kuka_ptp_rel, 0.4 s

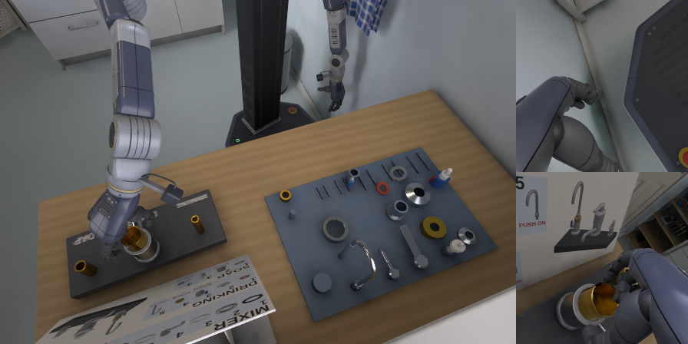R joints 77 85 -103 52 60 -54 62, 448 -718 921, 0 0 -100, 30 -95 0, 41, tips 15 9 118, 15 85 119, 6 44 71, -10 40 63, -21 39 57. L joints -13 -19 15 37 23 -12 -23, 82 239 436, -49 0 -87, -87 0 49, 96, tips 15 12 123, 21 -106 124, 4 -106 125, -13 -107 122, -28 -104 102. Torso joints 606. Base. Camera 745 -612 1505, -42 28 -86, 57 82 0

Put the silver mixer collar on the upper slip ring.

R: PTP_REL {A1 0.72, A2 2.10, A3 1.72, A4 1.46, A5 1.11, A6 -2.39, A7 -1.18}
R: GRIP(41.2)
R: SET_index({index_x 0.0, index_y 1.1, index_z 0.1})
R: SET_middle({middle_x 0.0, middle_y -0.3, middle_z 1.0})
R: SET_ring({ring_x 0.0, ring_y -0.1, ring_z 0.9})
R: SET_little({little_x 0.0, little_y 0.1, little_z 2.3})
